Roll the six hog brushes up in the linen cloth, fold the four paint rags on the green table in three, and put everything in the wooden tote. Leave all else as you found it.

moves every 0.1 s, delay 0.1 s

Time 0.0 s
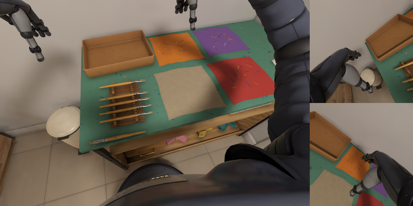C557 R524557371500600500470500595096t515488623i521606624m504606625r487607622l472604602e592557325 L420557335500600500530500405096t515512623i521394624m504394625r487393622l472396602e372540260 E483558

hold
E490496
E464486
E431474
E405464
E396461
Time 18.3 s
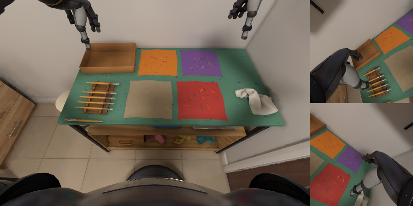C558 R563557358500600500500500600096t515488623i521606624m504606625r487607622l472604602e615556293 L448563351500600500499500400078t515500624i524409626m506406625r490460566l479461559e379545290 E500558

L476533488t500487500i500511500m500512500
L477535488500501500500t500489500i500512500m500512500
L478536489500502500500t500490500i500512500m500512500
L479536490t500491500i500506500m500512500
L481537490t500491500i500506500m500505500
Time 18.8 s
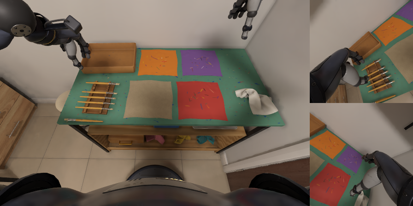C558 R563557358500600500500500600096t515488623i521606624m504606625r487607622l472604602e615556294 L433583344500600500496500400038t515481624i524429626m506426625r490460566l479461559e368553273 E500558

L484539491t500497500m500505500
L487540491500501500500t500497500
L488541492t500497499i500503499m500503499r500500499
L490542493t500499500i500500499m500501500r499500500
L492542494t500498500
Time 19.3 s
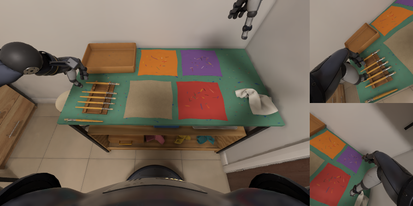C558 R563557358500600500500500600096t515488623i521606624m504606625r487607622l472604602e615556294 L425605339500600500494500400023t515473624i524435626m506434625r490460566l479461559e363557260 E500558

L493541495i500499500e499503495
L494540495t500499500
L495537496
L497533496r501500500
L499527497
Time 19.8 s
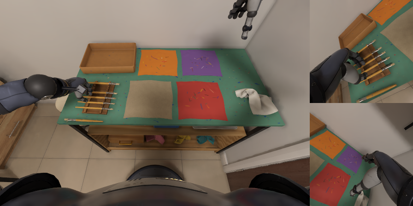C558 R563557358500600500500500600096t515488623i521606624m504606625r487607622l472604602e615556294 L421628336500600500494500400022t515472624i524435625m506435625r490460566l479461559e363560257 E500558

L500522499
L499516499
L500508499
hold
hold
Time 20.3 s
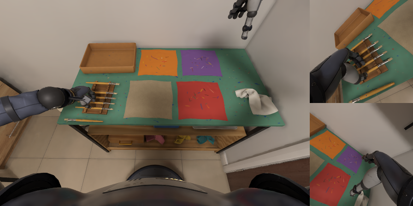C558 R563557358500600500500500600096t515488623i521606624m504606625r487607622l472604602e615556293 L421638335500600500494500400022t515472624i524435625m506435625r491460566l479461559e363563258 E500558

hold
hold
L500505500
L500511500
L500515499
L500516499
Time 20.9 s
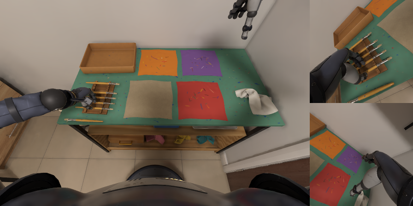C558 R563557358500600500500500600096t515488623i521606624m504606625r487607622l472604602e615556294 L421642335500600500495500400022t515472624i524435625m506435625r491460566l479461559e364564259 E500558

L499515499
L500513499
L501510500
L500508500
L499505500
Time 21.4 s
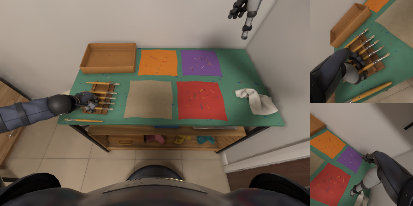C558 R563557358500600500500500600096t515488623i521606624m504606625r487607622l472604602e615556294 L421649335500600501494501400021t515472624i524435625m506436625r491460566l479461559e365568260 E500558

Lm501498500
hold
Lm501498501
Lt500496500i500503500m500501501
Lm500502501
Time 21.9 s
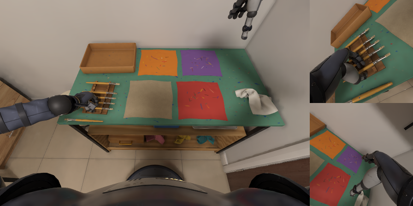C558 R563557358500600500500500600096t515488623i521606624m504606625r487607622l472604602e615556294 L421649335500600501495501400021t515471624i524435625m506436624r491460566l479461559e365568260 E500558

Lt500496500i500504500m500503501
L500504499t500496500i500504500m500503501
Lt500496500m500503501
Lt500496500i500504500m500503501
Lt500501500i500504500m500498501
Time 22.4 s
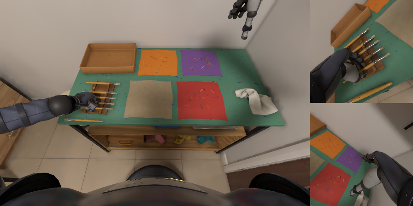C558 R563557358500600500500500600096t515488623i521606624m504606625r487607622l472604602e615556294 L421649335500600501495501400009t515466624i524440625m506443624r491460566l479461559e365568260 E500558

hold
Li500504500
Lt500496499i499500500m500502500
Lt500491498i499501499m500504499r500500498l500500499
Lt501487496i499503498m500506498r500500497l500500497
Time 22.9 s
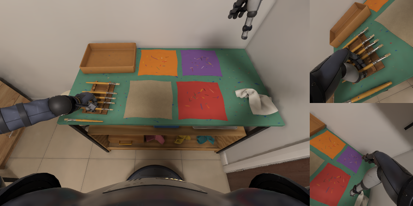C558 R563557358500600500500500600096t515488623i521606624m504606625r487607622l472604602e615556294 L421650335500600500495500400008t515466624i523444625m506442625r491460566l479461559e365568260 E500558

Li499505498
Lt501490497r500500497
Li499506498m499505497r499500497l501499498
Ll501499498
Lr500500497l501499498
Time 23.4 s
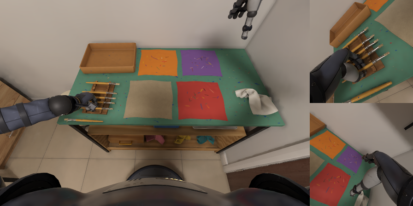C558 R563557358500600500500500600096t515488623i521606624m504606625r487607622l472604602e615556294 L421650335500600500494500400006t515464624i523443625m506443625r490460562l479460556e365568260 E500558

L500499500m500505498l500500498
L500496500r500499497l500500498
L500492500
L500489500r500499498l500499498
L500487500
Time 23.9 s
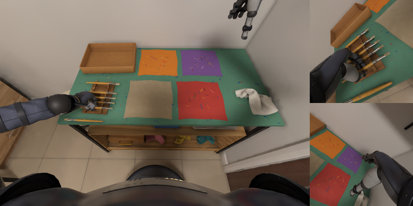C558 R563557358500600500500500600096t515488623i521606624m504606625r487607622l472604602e615556294 L421647335500600500495500400006t515464624i523443625m506443625r490459558l479460553e365567260 E500558

L500488500r500499498
L500489500
L500491500
L500493500r499498499l500499499
hold
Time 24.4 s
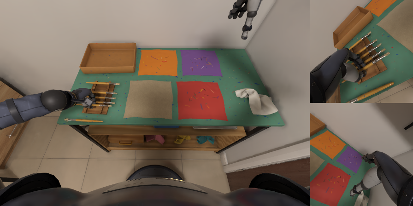C558 R563557358500600500500500600096t515488623i521606624m504606625r487607622l472604602e615556294 L421642335500600500495500400006t515464624i523443625m506443625r490458556l478459551e364565258 E500558

L500499499
hold
hold
L511498500
L523497501
L532496501500499500500e509509522
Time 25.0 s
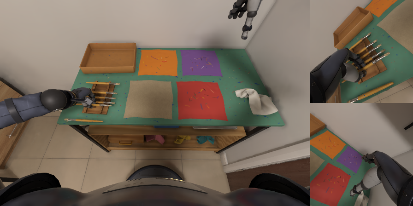C558 R563557358500600500500500600096t515488623i521606624m504606625r487607622l472604602e615556294 L423641335500600500494500400006t515464624i523443625m506443625r490457555l478458551e364565259 E500558

L538495501
L542496502
L543498501500499500500
L543498501
L543499501
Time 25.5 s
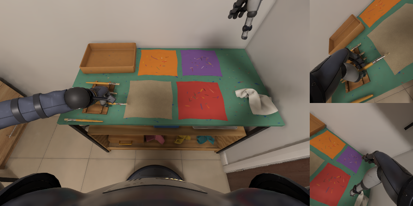C558 R563557358500600500500500600096t515488623i521606624m504606625r487607622l472604602e615556294 L443639335500600500496500400006t515464624i523443625m506443625r490457555l478458551e372573273 E500558

L543501501e529517531
L543502500e531516530
L543502501e534517528
L543503501e536517525
L542505500e537516522
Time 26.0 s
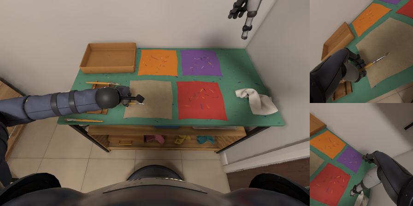C558 R563557358500600500500500600096t515488623i521606624m504606625r487607622l472604602e615556294 L465639336500600500496500400006t515464624i523443625m506443625r490457555l478458551e388583290 E500558

L540507500500499500500e537515519
L534511501e532514514
L526516500500500500500e525512508
L516519500
L509519500
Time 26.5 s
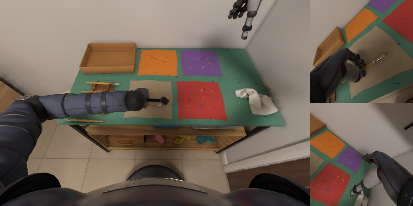C558 R563557358500600500500500600096t515488623i521606624m504606625r487607622l472604602e615556293 L487645336500600500497500400006t515464624i523443625m506443625r490457555l478458551e406591299 E500558

L505516499
L503511499
L502506500
hold
hold
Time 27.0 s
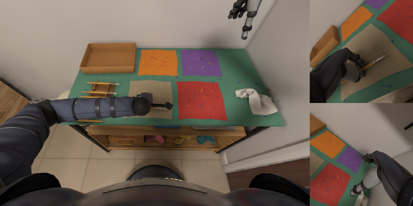C558 R563557358500600500500500600096t515488623i521606624m504606625r487607622l472604602e615556294 L490652336500600500497500400006t515464624i523443625m506443625r490457555l478458551e410595298 E500558

hold
Lt500495499i500503499m500502499
Lt501500500i500501500m500501500
Lt500501500i500498500m500498500
Lt500502500i500497500m500497500
Lt500503500i500496500m500496500
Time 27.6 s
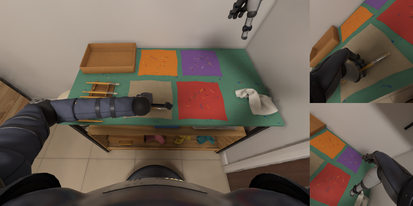C558 R563557358500600500500500600096t515488623i521606624m504606625r487607622l472604602e615556294 L490652337500600500497500400007t515465624i524443625m506443625r490457555l478458551e410595298 E500558

Lt500503500i500496500m500496500
Li500496500m500496500r500502504l500502503
Lt500502500l500501503
Lr500502507l500501503
Lr500500504l501501505
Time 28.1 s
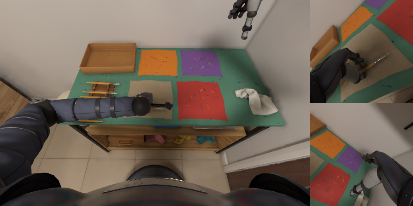C558 R563557358500600500500500600096t515488623i521606624m504606625r487607622l472604602e615556294 L490652337500600500497500400017t515469624i524437625m506437625r490458558l478459553e410595298 E500558

Lr500500503l501501503
Lr500500502l500500503
Lr500500502l500500502
Lr500500502
Lr500500502
L499494500
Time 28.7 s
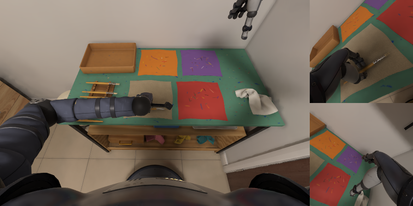C558 R563557358500600500500500600096t515488623i521606624m504606625r487607622l472604602e615556294 L490652337500600500497500400018t515470624i524437625m506437625r490459565l478460558e410595298 E500558

L499484500r500501501l501501501
L493475500
L484472501e483484502
L473476502e474481497
L465482504e467482489
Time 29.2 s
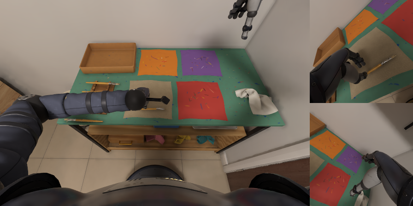C558 R563557358500600500500500600096t515488623i521606624m504606625r487607622l472604602e615556294 L485641337500600500497500400018t515470624i524437625m506436625r490460566l479461559e405591299 E500558

L460489504500501500500e464483483
L458495504e464484480
L458498505e466485477
L458499506e468484476
L457501505499501500500
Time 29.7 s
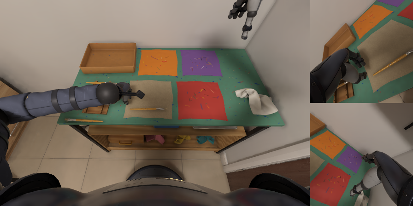C558 R563557358500600500500500600096t515488623i521606624m504606625r487607622l472604602e615557294 L463637339500600500496500400018t515470624i524437625m506436625r490460566l479461559e387582289 E500558

L457501505
L457500506
L457500505
L459499504
L461500503500501500500
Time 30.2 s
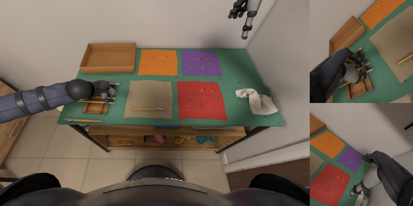C558 R563557358500600500500500600096t515488623i521606624m504606625r487607622l472604602e615556294 L439637342500600500495500400018t515470624i524437625m506436625r490460566l479461559e372573275 E500558

L465504501
L472510500
L478513500
L484513500e497495495
L490510500e499496499
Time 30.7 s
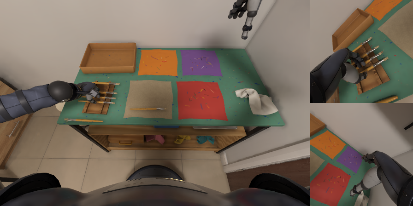C558 R563557358500600500500500600096t515488623i521606624m504606625r487607622l472604602e615556294 L424641343500600500494500400018t515470624i524437625m506436625r490460566l479461559e367568265 E500558

L496504501e500501499
Le500502499
hold
L501500499
L500503500502500500500
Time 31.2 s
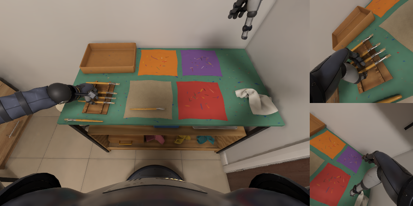C558 R563557358500600500500500600096t515488623i521606624m504606625r487607622l472604602e615556294 L421643343500600500494500400018t515470624i524437625m506436625r490460566l479461559e366567264 E500558

L500507500506500500500
L500510500508500500500
L500511500509500499500
L500510500508500499500
L500508500507500500500
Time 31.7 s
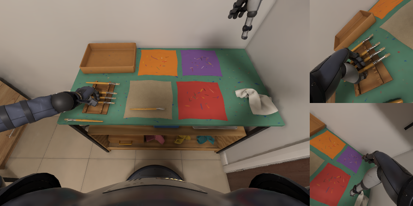C558 R563557358500600500500500600096t515488623i521606624m504606625r487607622l472604602e615556294 L421648343501599512494512401018t515470624i524437625m506436625r490460566l479461559e366570262 E500558

L500505500505500500500
L500503500
L500501500
Lm500499501
hold
Lt500495500i500504500m500504500
Lm500505500
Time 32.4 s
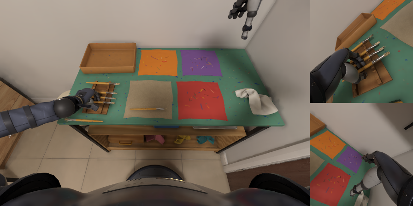C558 R563557358500600500500500600096t515488623i521606624m504606625r487607622l472604602e615556294 L421650344501598518494518402018t515470624i524437625m506437625r490460566l479461559e366572261 E500558

Li500504500m500505500
Lt500496500i500504500m500505500
Lt500496500i500504500m500505500
Lt500501500i500504500m500499500
Lt500497499i500501500m500501499
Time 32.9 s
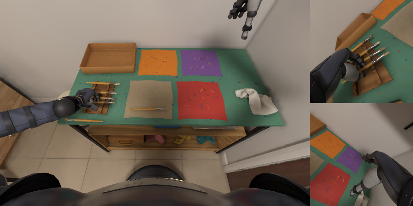C558 R563557358500600500500500600096t515488623i521606624m504606625r487607622l472604602e615556294 L421650344501598518494518402008t515465625i524442625m506443626r490460566l479461559e366572261 E500558

Lt500492497i499502499m500503498r500500498l500500499
Lt501487496i499503498m500505498r500500497l501500497
Li499504498
Li499505498m499505498r500500497
Lr500500497l501500497
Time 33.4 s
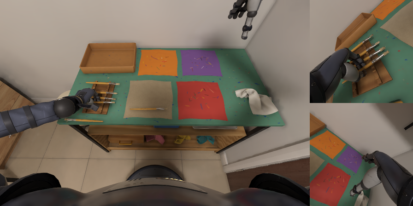C558 R563557358500600500500500600096t515488623i521606624m504606625r487607622l472604602e615556294 L421650344501598517494517402006t515464624i524442625m507443625r490460563l479461557e366572261 E500558

hold
Lr500500497
Lr500499497l500500498
L500498500
L500490500
